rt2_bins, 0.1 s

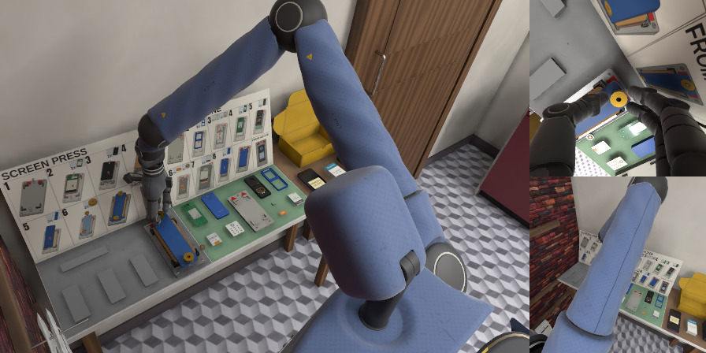R 769 -26 64, 0 0 -100, 73 -69 0, 30, tips 0 -27 176, 15 25 178, -15 26 179. Base. Camera -37 348 1057, 51 -52 -69, -64 -76 9

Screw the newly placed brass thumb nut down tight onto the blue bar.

0 128 128 128 128 128 162 222 128 128 128 128 128 128 128 128 128 128 128 128
